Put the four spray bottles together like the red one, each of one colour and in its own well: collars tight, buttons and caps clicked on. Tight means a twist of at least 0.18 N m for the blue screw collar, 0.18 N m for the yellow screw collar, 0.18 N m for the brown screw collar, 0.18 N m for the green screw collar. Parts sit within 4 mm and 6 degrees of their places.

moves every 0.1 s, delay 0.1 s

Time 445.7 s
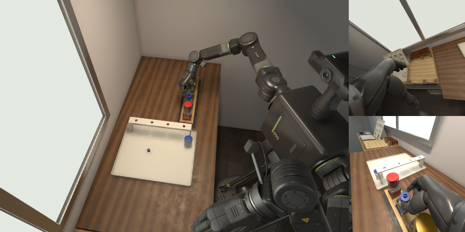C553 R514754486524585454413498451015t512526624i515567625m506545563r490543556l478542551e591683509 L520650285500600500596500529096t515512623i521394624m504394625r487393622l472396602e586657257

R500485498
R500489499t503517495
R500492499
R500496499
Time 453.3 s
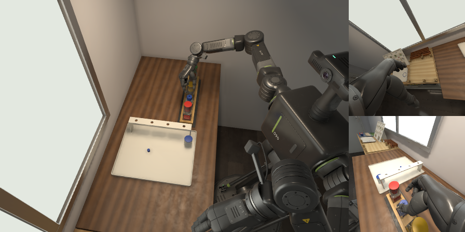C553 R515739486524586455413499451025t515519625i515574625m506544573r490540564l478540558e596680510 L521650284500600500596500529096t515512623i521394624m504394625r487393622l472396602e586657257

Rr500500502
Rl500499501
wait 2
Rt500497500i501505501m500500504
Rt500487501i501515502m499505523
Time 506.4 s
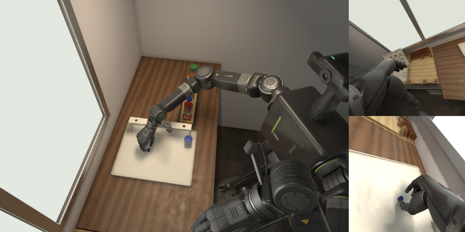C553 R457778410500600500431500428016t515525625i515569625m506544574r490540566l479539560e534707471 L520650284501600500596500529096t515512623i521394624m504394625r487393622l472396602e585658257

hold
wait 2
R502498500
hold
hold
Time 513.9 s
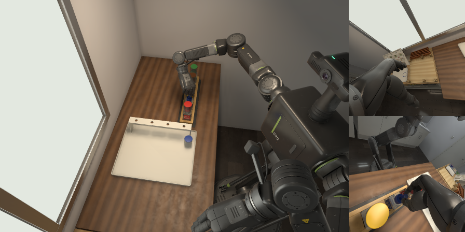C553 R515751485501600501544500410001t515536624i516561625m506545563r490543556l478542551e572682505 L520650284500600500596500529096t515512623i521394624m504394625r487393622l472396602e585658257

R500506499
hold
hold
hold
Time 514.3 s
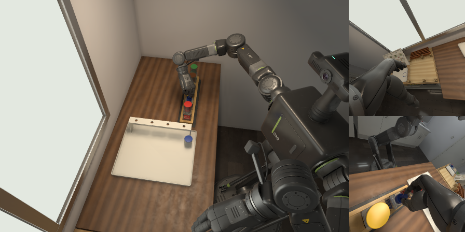C553 R515752485502600501544500410001t516536624i516561625m506545563r490543556l478542551e572683505 L520650285500600500596500529096t515512623i521394624m504394625r487393622l472396602e585658257

hold
R500499499
hold
hold
hold
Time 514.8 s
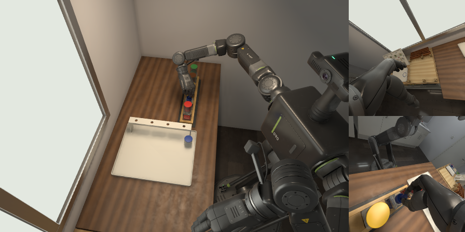C553 R515752485502600501545500410001t516536624i516560625m506545563r490543556l478542551e572683505 L520650285500600500596500529096t515512623i521394624m504394625r487393622l472396602e585658257

hold
R501499499
hold
R500499499
hold
Rt502518493i503483493
R501501499t501506498i501494498
R501502499500499500500t500499500i500501500
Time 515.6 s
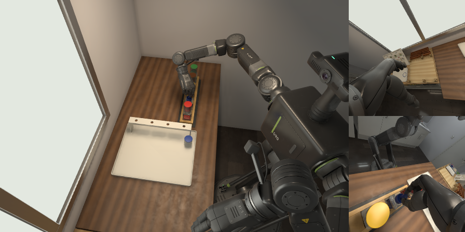C553 R515752485502600501545500410002t516536624i516561625m506545563r490543556l478542551e572683505 L520650285500600500596500529096t515512623i521394624m504394625r487393622l472396602e585658257

R501502499
R501502499500500500500t500498500i500501500
R501501499500501500500t500498500i500502500
R501498499t500496500i500504500
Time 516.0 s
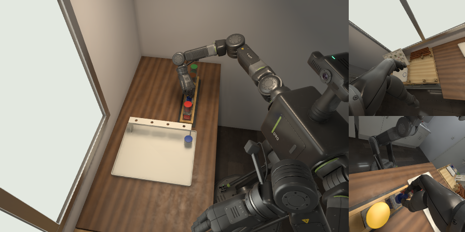C553 R515753485502600501545500411005t516533624i516563625m506545563r490543556l478542551e572683505 L520650285501600500596500529096t515512623i521394624m504394625r487393622l472396602e585658257

R501495499t500497500
R501492499t500495500m500499505r500499504l500499503
R503487497i499500500m500498507
R506483494m500498508r500497504l501497504
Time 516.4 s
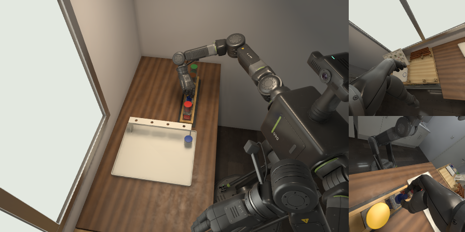C553 R515751485502600501544500410012t515529624i516567625m506544566r490542558l478541553e573682505 L520650285500600500596500529096t515512623i521394624m504394625r487393622l472396602e585658257

R511483488m500500506r500499505l501499504
R516485484r500499505l501499504
R516489484r500501503
R512492488m500500502r500500502l500500502
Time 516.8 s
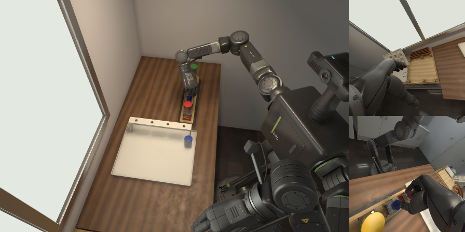C553 R520745480502600501545500410013t515527624i515566625m506543573r490540564l479539558e578678507 L520650285501600500596500529096t515512623i521394624m504394625r487393622l472396602e585658257

R506496493i500500501
hold
hold
hold
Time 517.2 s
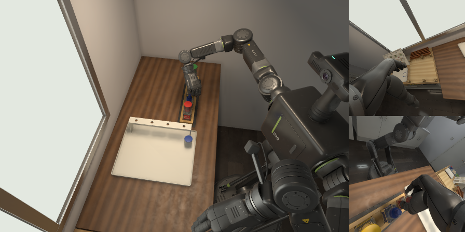C553 R522744478502600501545500410013t515527624i515567626m507543574r490540566l479539559e579677507 L520650285500600500596500529096t515512623i521394624m504394625r487393622l472396602e585658257

R501499499
Rt499496501i500506501m499500504
Rt499484503i500518502m499505523
Rt500471501i502529500m498528543
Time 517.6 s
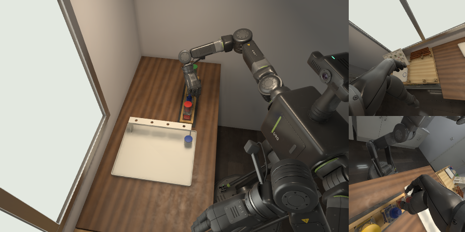C553 R522744478502600501545500410023t515521626i515575627m507543583r490540566l479539559e579677507 L520650285500600500596500529096t515512623i521394624m504394625r487393622l472396602e585658257

Rt501468498i506528498m498549543
Rt501477496i506520496m500549524
Ri506510498m503535506
Rm502518500
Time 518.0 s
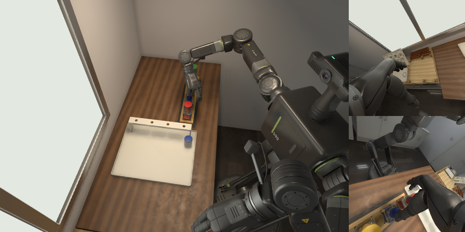C553 R522744478502600501544500410096t516489623i522605624m505598626r490540566l479539559e579677507 L520650285500600500596500529096t515512623i521394624m504394625r487393622l472396602e585658257

hold
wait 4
R501498499t500502501i500498501
R501494497500499500500t500511501i500490501m500494500
R502490492500497500500t500516501i500485501m500489500
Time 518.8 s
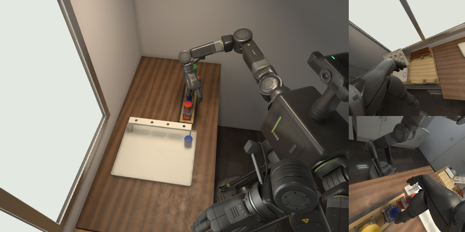C553 R522744478502600501545500410096t515489623i524604625m506606625r490540566l479539559e580677507 L520650285500600500596500529096t515512623i521394624m504394625r487393622l472396602e585658257

R505487482500493500500t500513500i500488500m500488500
R508486470500489501500t499511500i500490500m500488500
R508492460500485501500i500495500m500488500
R507499452500481500500t500505500i500496500m500495500
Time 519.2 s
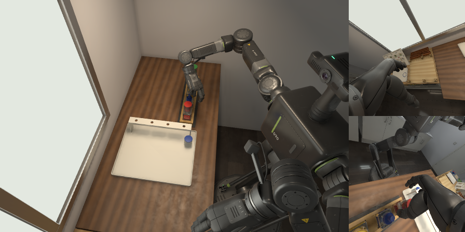C553 R524739469501600501555500416067t515507624i524587626m506590625r490540566l479539559e578678507 L520650285500600500596500529096t515512623i521394624m504394625r487393622l472396602e585658257

R503506449500479500500i500497500m500496500
R499510450500479500500t500507500i500497500
R495514451499479500500t500501500
R490517452499479500500t500499500
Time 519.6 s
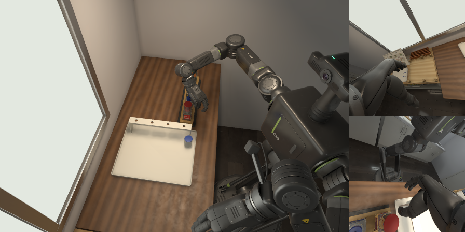C553 R525742449500600501577501436056t515513624i524583626m506584625r490540566l479539559e564688502 L520650285500600500596500529096t515512623i521394624m504394625r487393622l472396602e585658257

R486520455499480500500
R484522458500481500500e457528466
R482526462500482501500e462523465
R482530468500485501500
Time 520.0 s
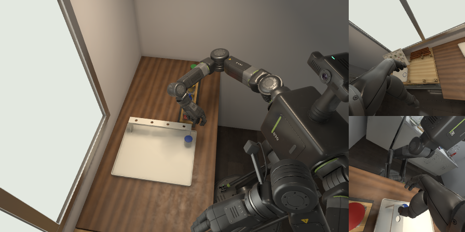C553 R519751431501600501592500461058t515511624i523583625m506584625r490540566l479539559e546699488 L520650284501600500596500529096t515512623i521394624m504394625r487393622l472396602e585658257

R485532476500488500500
R490530484500492500500
R495522492499496501500
R499514497499498501500
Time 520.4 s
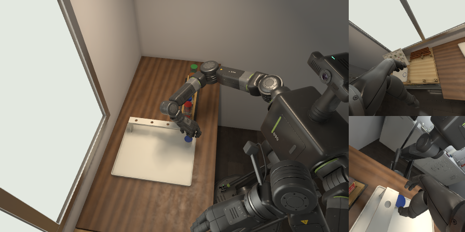C553 R513764422501600501597499475058t515511624i523583625m506584625r490540566l479539559e539707478 L520650284501600500596500529096t515512623i521394624m504394625r487393622l472396602e585658257

R500506499
hold
hold
hold
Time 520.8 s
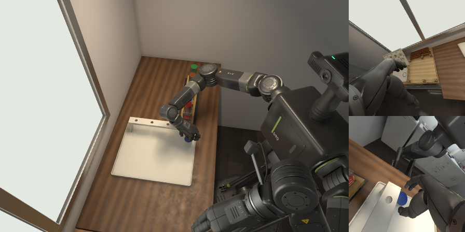C553 R512767421500600500597500476058t515511624i523583625m506584625r490540566l479539559e539708477 L520650284500600500596500529096t515512623i521394624m504394625r487393622l472396602e585658257

R501503500
R501507500
R502513500
R501515500t500503500i500497500m500497500
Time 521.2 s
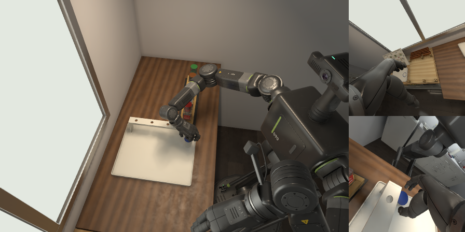C553 R512769421500600500597500476058t515511624i523583625m506584625r490540566l479539559e539709477 L520650284501600500596500529096t515512623i521394624m504394625r487393622l472396602e585658257

R501513500t500505500i500495500m500495500
R501508500t500505500i500495500m500495500
Rt500504500i500495500m500495500
R501500500500499500500t500504500i500495500m500495500
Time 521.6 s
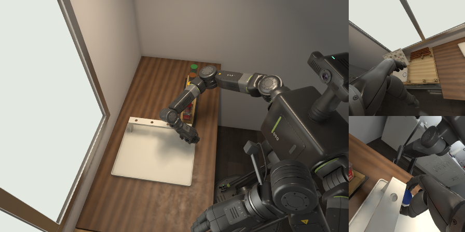C553 R512774421500600500597500476048t515515624i523578626m506579626r490540566l479539559e539711476 L520650284501600500596500529096t515512623i521394624m504394625r487393622l472396602e585658257

Rt500504500i500495500m500495500
R500499500500500501500t500504500i500495500m500495500
Rt500499500i500499500m500495500
R501498500500501500500t500501500i500499500m500499500
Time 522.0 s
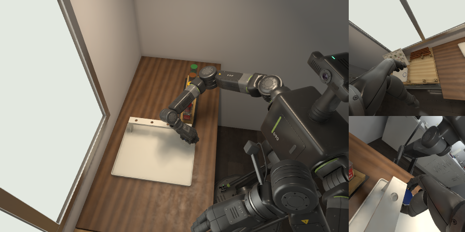C553 R512775421500600500597500477041t515518624i524573626m506573626r490540566l479539559e539710476 L520650284501600500596500529096t515512623i521394624m504394625r487393622l472396602e585658257

Rt501509499i500496499m500497499r500500499l500500499
R501499500t501517497i499492498m500495498r500500497l501500497
Rt501514498i499493499
Rt501514498i499492499m500493498r500500497l501501497
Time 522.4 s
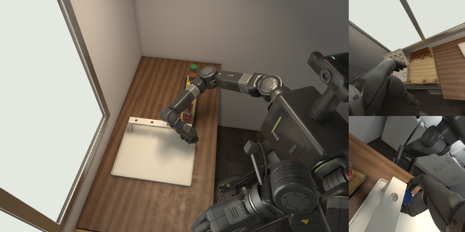C553 R512774421500600500597500476038t515519624i524572625m506572625r490540564l479539557e539711476 L520650284501600500596500529096t515512623i521394624m504394625r487393622l472396602e585658257

R501499500r500500497
Rr500500497l500500498
R502499501m500494498r500500497l500500498
hold
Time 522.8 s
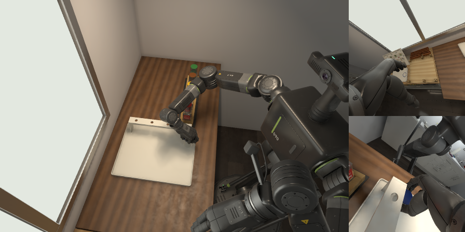C553 R512774421500600500597500476038t515519624i524572626m506572625r490540560l479540555e539710476 L520650284501600500596500529096t515512623i521394624m504394625r487393622l472396602e585658257

R501499500r500501497l500501498
hold
R501496500
R501491500t500514497r499501499l500501499
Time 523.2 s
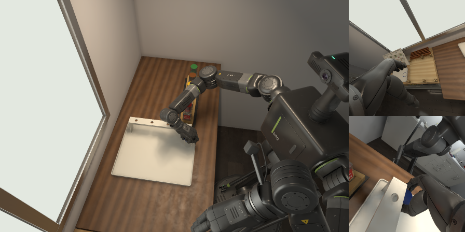C553 R513774421500600500597500476037t515519625i524572626m506572625r491541557l479541552e539710476 L520650284501600500596500529096t515512623i521394624m504394625r487393622l472396602e585658257

R501480500
R501468500
R502457501r500501499e498482507
R503451502500501500500
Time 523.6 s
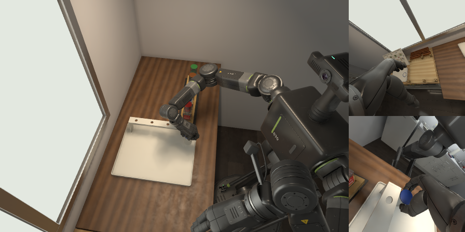C553 R513762422500600500597500476037t515519624i524572626m506572625r490542556l478542551e539706479 L520650284501600500596500529096t515512623i521394624m504394625r487393622l472396602e585658257

R504447504500502500500r500501499
R505447506500503500500t501516497i499491498m500493498
R508449511501505499500t502518496i499490498m500492498
R511452517501508499500t502519496
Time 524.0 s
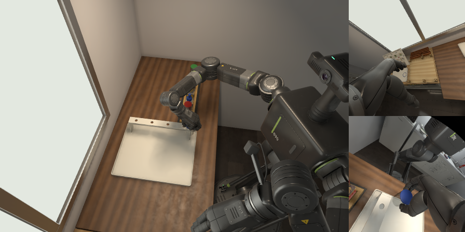C553 R514741424500600500596501472037t515520624i524572626m506572625r490543556l478542551e541698483 L520650284501600500596500529096t515512623i521394624m504394625r487393622l472396602e585658257

R514461525500511500500
R516473535500515500500
R516486543500518499500
R513496548500520499500
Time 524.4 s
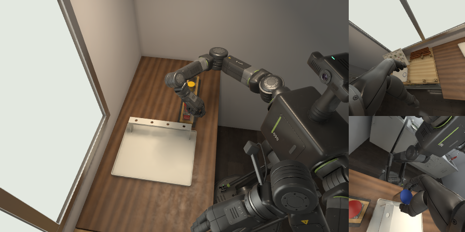C553 R520729438500600500588500453037t515520624i524572626m506572625r490543556l478542551e553690495 L520650284501600500596500529096t515512623i521394624m504394625r487393622l472396602e585658257

R509503551500521500500
R504505551500521500500
R500506552500520500500
R495506551500519500500
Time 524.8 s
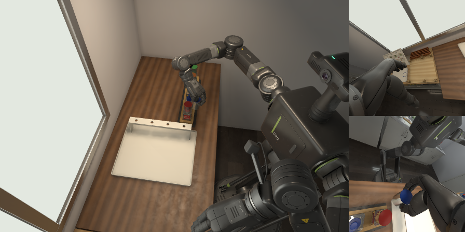C553 R522731460500600500570500429037t515520624i524572626m506572625r490543556l478542551e571682505 L520650285500600500596500529096t515512623i521394624m504394625r487393622l472396602e585658257

R491506550501519500500
R489506547501517500500
R488508541501514500500
R490511530500511500500
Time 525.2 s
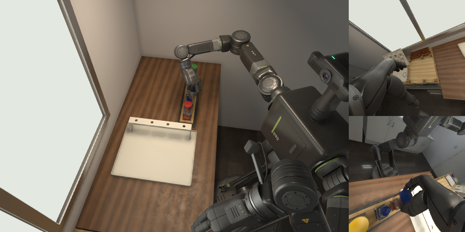C553 R518734480500600500551500414037t515520624i524572626m506572625r490543556l478542551e576678506 L520650285500600500596500529096t515512623i521394624m504394625r487393622l472396602e585658257

R493515518500507501500
R497518509501503501500
R499517503
R500513500
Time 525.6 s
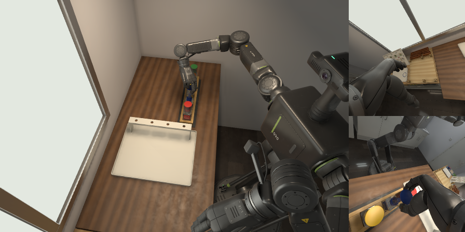C553 R515742485500600500545500411037t515520624i524572626m506572625r490543556l478542551e575679506 L520650285500600500596500529096t515512623i521394624m504394625r487393622l472396602e585658257

R500507499
hold
R501499499500501500500
R501499499
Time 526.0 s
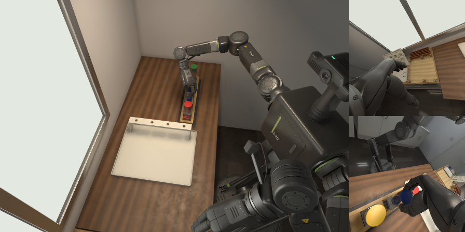C553 R515744485500600500545500410037t515520624i524572626m506572625r490543556l478542551e575680506 L520650285501600500596500529096t515512623i521394624m504394625r487393622l472396602e585658257

hold
Rt503527492i498485496m500487495
R500501498t503531491i498483496m500485495
R500503498t503532490i498482495m500484495
R500504498
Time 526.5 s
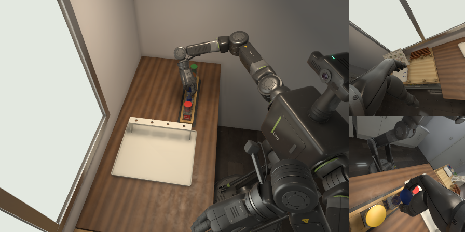C553 R515744485500600500544500410037t515520624i524572626m506572625r490543556l478542551e575680506 L520650285500600500596500529096t515512623i521394624m504394625r487393622l472396602e585658257

R501504499
R501504499
R501504499
R500504499
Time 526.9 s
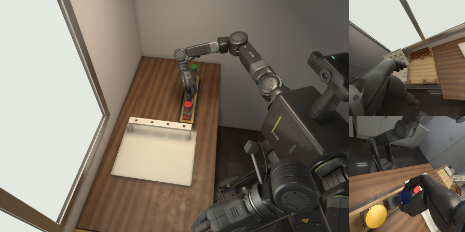C553 R515747485500600500544500410037t515520624i524572626m506572626r490543556l478542551e574680506 L520650285500600500596500529096t515512623i521394624m504394625r487393622l472396602e585658257

R500504499
R500504499
R501504499
R501504500
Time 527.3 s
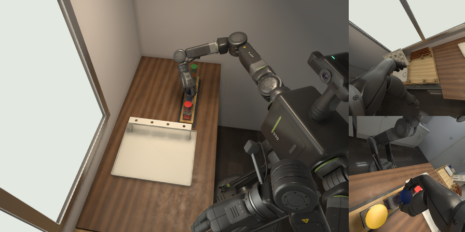C553 R515749485500600500544500410037t515520624i524572626m506572626r490543556l478542551e574681506 L520650285500600500596500529096t515512623i521394624m504394625r487393622l472396602e585658257

R501504500
R501504499
R501504499
R500505499
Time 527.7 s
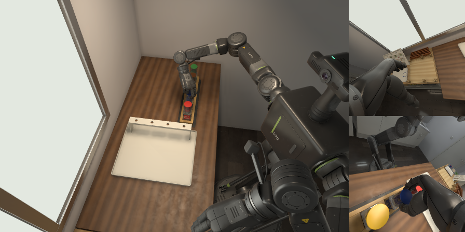C553 R515751485500600500544500410037t515520624i524572626m506572626r490543556l478542551e573681506 L520650285500600500596500529096t515512623i521394624m504394625r487393622l472396602e585658257

R500505499
R501504499
R501505499
R501507500
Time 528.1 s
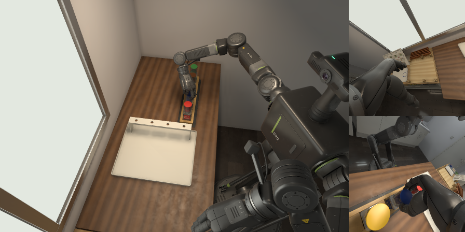C553 R515753485500600500544500410037t515520624i524572625m506571625r490543556l478542551e573682505 L520650284500600500596500529096t515512623i521394624m504394625r487393622l472396602e585658257

R501509500
R501510500
R500512500
R500514500
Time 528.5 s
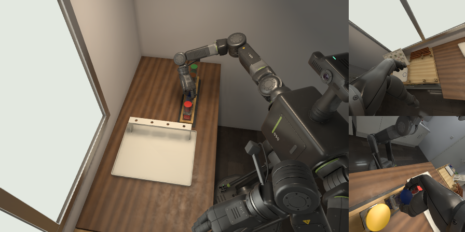C553 R515753485499600500544500410037t515519624i524571625m506571625r490543556l478542551e573682505 L521650284500600500596500529096t515512623i521394624m504394625r487393622l472396602e585658257

R500515500
R500516501
R499500501500500500500
hold
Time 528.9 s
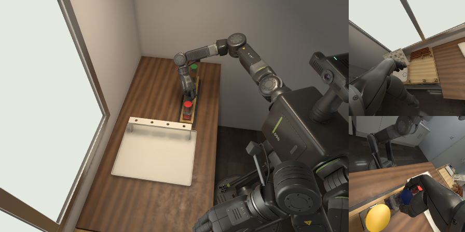C553 R515754485499600500544500410037t514518624i524570625m506570624r490543556l478542551e573682505 L521650284500600500596500529096t515512623i521394624m504394625r487393622l472396602e585658257

hold
hold
R501500500501500500500
hold
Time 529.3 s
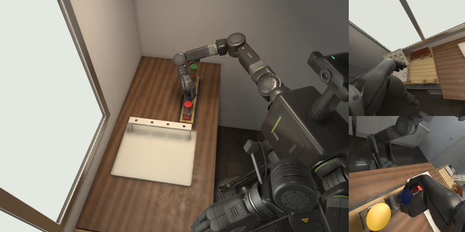C553 R515754485499600499544500410037t514519624i524571625m506570625r490543556l478542551e573682505 L520650285500600500596500529096t515512623i521394624m504394625r487393622l472396602e585658257

hold
R500500500501499500500t502522495i498489498m500490497
Rt500505500i500497500m500497500
Rt500499500i500501500m500501500
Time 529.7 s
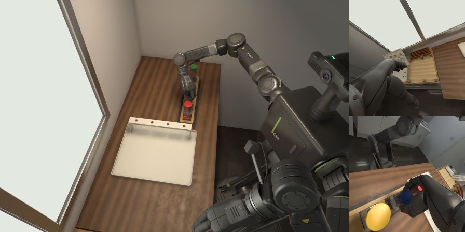C553 R515754485500600500545500411038t515518624i524571625m506571625r490543556l478542551e573682505 L520650284500600500596500529096t515512623i521394624m504394625r487393622l472396602e585658257

R501500500500501500500t500499500i500501500m500501500
Rt500499500i500502500m500502500
Rt500498500i500502500m500502500
Rt500495500i500507500m500508500r500499502l500499502
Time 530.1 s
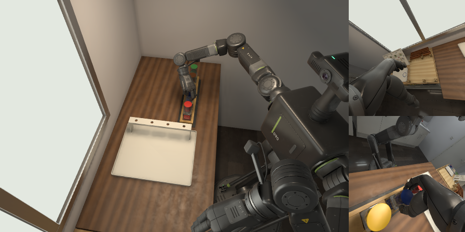C553 R515754485500600500544500410043t514515624i524574625m506573625r490543556l478542551e573682505 L520650285501600500596500529096t515512623i521394624m504394625r487393622l472396602e585658257

Ri499507500m500508500r500497503l500499504
Rt501498500r500498506l500499503
Rr500499504l501498503
R500499499l501498503
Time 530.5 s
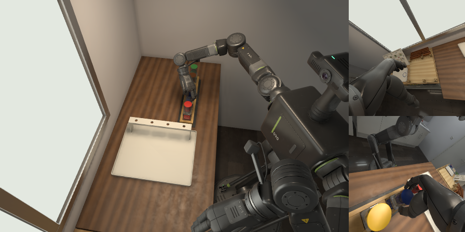C553 R515754485500600500544500410054t515512624i524580625m506581625r490540561l478540555e573682505 L520650285500600500596500529096t515512623i521394624m504394625r487393622l472396602e585658257

Rt500501500r500500502l501499503
Rr500500502
Rr500500502l500500502
Rr500500502
Rr500500502
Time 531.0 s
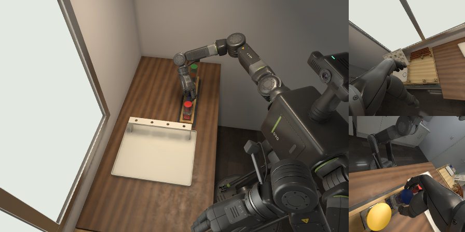C553 R515754485500600500544500410053t515513624i523580625m506581625r490540565l479539559e573682505 L520650285500600500596500529096t515512623i521394624m504394625r487393622l472396602e585658257

hold
R501498498
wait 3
R500496500
R500491500
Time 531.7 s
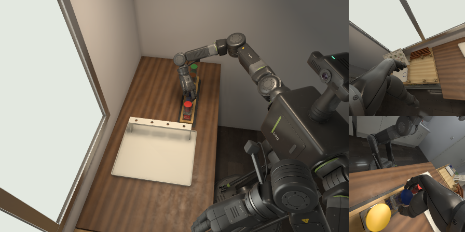C553 R515754485500600500544500410053t515513624i523580625m506581625r490540566l479539559e573682505 L520650285500600500596500529096t515512623i521394624m504394625r487393622l472396602e585658257

R501485499
R502479499
R507474498
R513471497
